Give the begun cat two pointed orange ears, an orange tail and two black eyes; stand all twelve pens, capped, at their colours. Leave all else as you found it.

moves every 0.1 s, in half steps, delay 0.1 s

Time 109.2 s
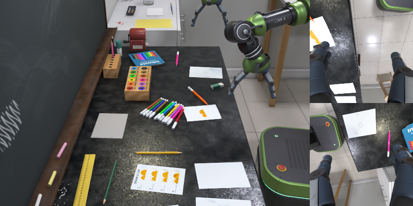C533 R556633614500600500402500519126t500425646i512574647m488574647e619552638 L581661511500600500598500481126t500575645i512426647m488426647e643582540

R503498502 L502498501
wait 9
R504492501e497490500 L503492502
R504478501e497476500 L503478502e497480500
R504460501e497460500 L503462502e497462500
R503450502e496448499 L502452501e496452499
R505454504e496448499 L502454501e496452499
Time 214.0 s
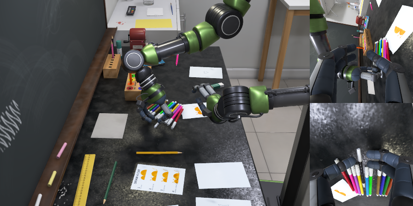C533 R496683499506600497414506550020t500481630i512518631m488518630e556604536 L532655497461513591514599492021t500520645i512481647m488482646e634606438

hold
hold
hold
R503500502
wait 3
R503500500500500503500
R504502498502498507500
R505504496505498511500
R505506496506498512500
R507514498506498509500
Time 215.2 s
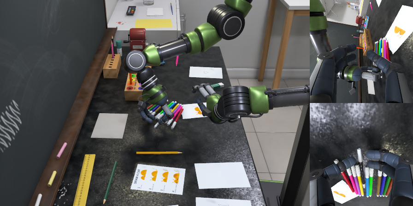C533 R496684499502600498413503550020t500481630i512518631m488518630e558605536 L532655497461513591514599492021t500520645i512481647m488482646e634606438

R506520499504498508500
R503520500
R503512500
R502508501
hold
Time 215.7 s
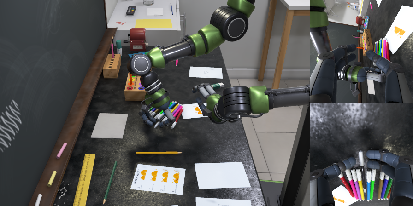C533 R497687498498600501413497549019t500482629i512518631m488518630e560606536 L532655497461513591513599492021t500520645i512481647m488482646e634606438

hold
Rt500502502i500496500m500496500
Rt500503501i500495500
Ri500495500m500495500
Rt500503501i500495500m500495500
Rt500503501i500495500m500495500
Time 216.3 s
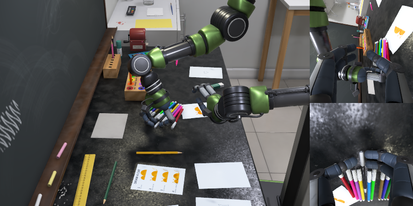C533 R497687498498600501413497549012t500484628i512514631m488514630e560606536 L532655497461513591513599492021t500520645i512481647m488482646e634606438

Ri500495500m500495500
Rt500503502i500495500m500495500
Rt500500502i500495500m500500501
Rt500499501i500500499m500500499
Rt500500499i500499498m500498498
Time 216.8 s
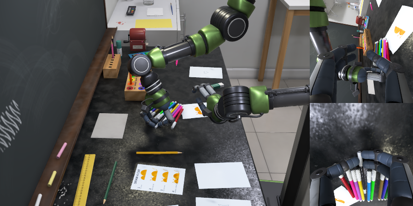C533 R497687498497600501413497549003t500488628i512508631m488509631e560606536 L532655497461513591513599492021t500520645i512481647m488482646e634606438

Rt500501499m500497498
Ri500498499
hold
hold
R500494503i500499500m500499500 L485508504500506500500
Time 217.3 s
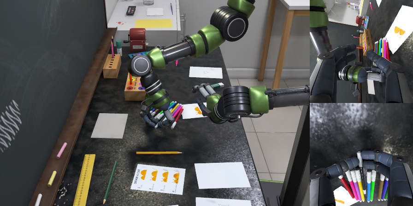C533 R497687498497600501413497549003t500488627i512508630m488508630e560606536 L532655497461513591514599492021t500520645i512481647m488482646e634606438

R502482504500502500500 L469518505498512499500
R506464505499508502500 L466522502497518498500
R514450505496518502500t500502500 L480522500495518496500
R527446510494534501500 L491516508497512498500
R538448513491546498500m500498499 L497510518498506499500
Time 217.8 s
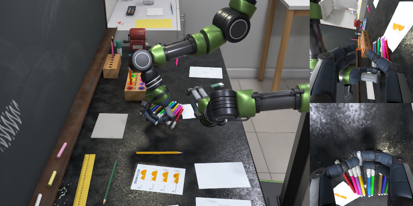C533 R497682499497600500415497553003t500488628i512507630m488508630e563608538 L527658497469514594514598489021t500520645i512481647m488482646e625611441

R545450516489556492500i500498499 L499504519
R545450516488560486500t500502499
R543452516488560479500
R541454515487556473500
R537460514489548475500 L502498501
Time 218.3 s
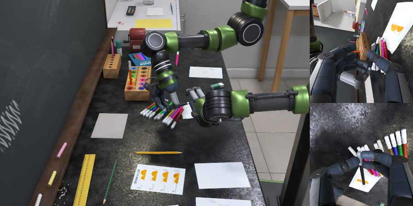C533 R506671502502600493443507582002t500489628i512507630m488508630e577615545 L527660500472515595514598488021t500520645i512481647m488482646e623612439

R531466512489540477500
R524476508493528482500
R515484506494520488500
R510492503498510493500
hold
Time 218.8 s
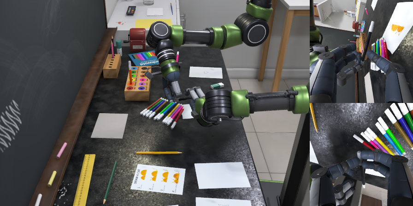C533 R512664504515598484471520594002t500489628i512507630m488508630e583616548 L527660500472515595514598488021t500520645i512481647m488482646e623612439

hold
hold
L500504510499502504500
L499510519498504509500
Ri500498500 L498514526496504512500
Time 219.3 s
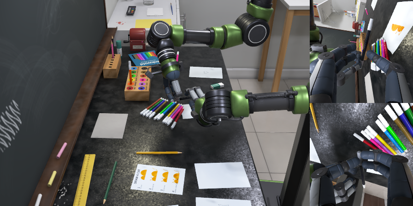C533 R513664504516597483473521594002t500489628i512507630m488508630e584616548 L526660501472515595513598488021t500520645i512481647m488482646e623612439

L498514526496504512500
L500512520497504510500
Rt500502499 L499508512
R502498501
Rm500498500 L500500503499500502500
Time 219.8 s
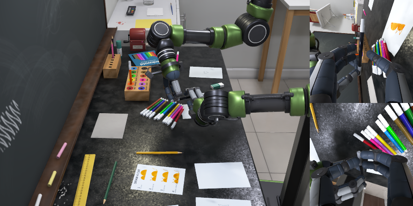C533 R513664504516597483473521594001t500489628i512507631m488508630e584616548 L526663505474515595505599486021t500520645i512481647m488482646e620613436

hold
Ri500498499
Rt500502499
Rm500498499 Lt500497501i500505500m500503501
Lt500496501m500504501
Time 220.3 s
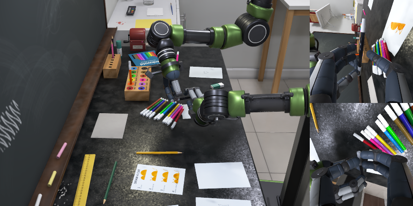C533 R513664504516597483473521594001t500489628i512507631m488508631e584616548 L526663506474515595505599486021t500520645i512481647m488482646e620613436

Lt500496500i500506500m500504500
Lt500494500i500505500m500506500
Lt500494497i500505498m500505498
Lt500497500i500502500m500503500
Lt500494498i500506498m500505498
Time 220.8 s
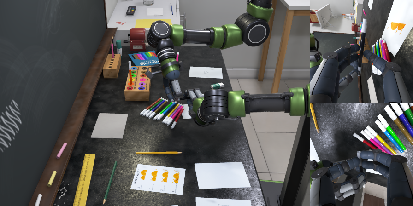C533 R513664504516597483473521594001t500489628i512507631m488507631e584616548 L526663506474515595505599486006t500512645i512489646m488488646e620613436

Lt500490496i500509497m500508497
Lt500487494i500511496m500510496
Lt500490496i500509497m500508497
Rm500498499 Lt500492497m500507498
Ri500498499 Lt500493497i500508497m500506498
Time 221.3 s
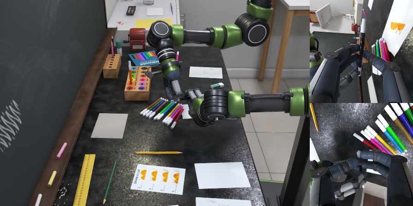C533 R513664504516597483473521594000t500489628i512506631m488507630e584616548 L526663506474515595505599486003t500510644i512490646m488490646e620613436

Lt500495498i500506498m500504499
Lt500498499i500502499m500501499
Lt500501500i500499500m500499500
Lt500502500i500498500m500498500
Lt500503500i500497500m500497500
Lt500504500i500496500m500495500
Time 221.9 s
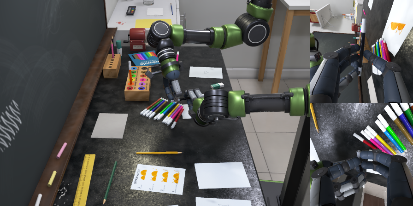C533 R513664504516597483473521594000t500489628i512506631m488506630e584616548 L526663506474515595505599486006t500513645i512489647m488489646e620613436

Lt500505500i500494500m500495500
Lt500504501
Lm500497501
Lt500502501
hold
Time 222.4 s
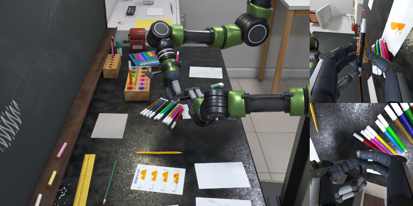C533 R513664504516597483473521594000t500489628i512506631m488506630e584616548 L526663506474515595505599486019t500519646i512482647m488483647e620613436

Lm500499500
hold
hold
L503498500
L503496500500500497500
L504496501
L502496501501498498500
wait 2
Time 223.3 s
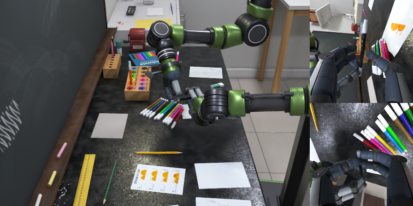C533 R513664504516597483473521594000t500489628i512506631m488506630e584616548 L526662506474515595506599486020t500519646i512482647m488482647e620613436

hold
Lt500495500i500504500m500505500
Li500505500
Lt500494500i500505500m500506500
Lt500499500i500501500m500501500
Lt500493497i500505498m500505498
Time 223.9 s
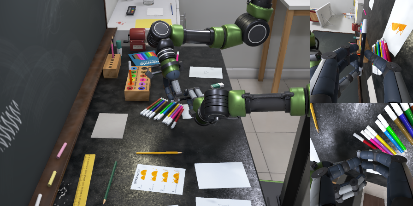C533 R513664504516597483473521594000t500489628i512506631m488506630e584616548 L526662506473515595506599486010t500514646i512486647m488487647e620613436

Lt500487494i500510496m500510496
Lt500484493i500512495m500512495
Li500511496m500510496
L503498500t500488495
Lt500489495
Lt500490496i500509497m500508497
hold
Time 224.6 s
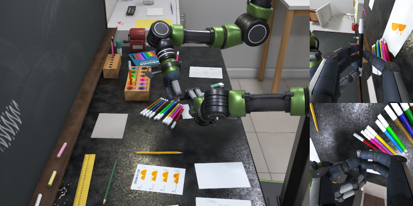C533 R513664504516597483473521594000t500489628i512506631m488506630e584616548 L526662506473515595506599486002t500510644i512489646m488490645e620613436

Lt500493497i500506498m500506498
Lt500497499i500502499m500502499
Lt500501500i500499500m500499500
Lt500502500i500498500m500498500
Lt500503500i500497500m500497500
Lt500504500i500496500m500496500
hold
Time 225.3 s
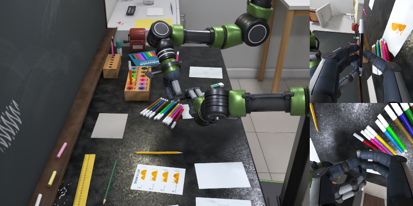C533 R513664504516597483473521594000t500489628i512506631m488506630e584616548 L526662506473515595506599486008t500513644i512486646m488488646e620613436

Lt500503500m500497500
Lt500503500i500498500m500497500
Lt500503501m500497501
hold
Lt500502501
hold
Li500499500
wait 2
L503498500501500496500
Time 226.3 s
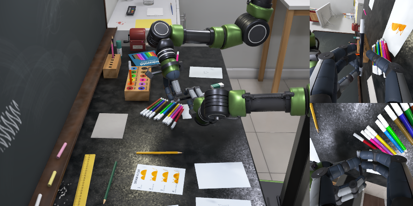C533 R513664504516597483473521594000t500489628i512506631m488506630e584616548 L526662505473515595506599486019t500519646i512482646m488483647e620613436

L503496500503500490500
L503494500504498488500
L502494501504498488500
L502494501502498491500
L502496501502500494500
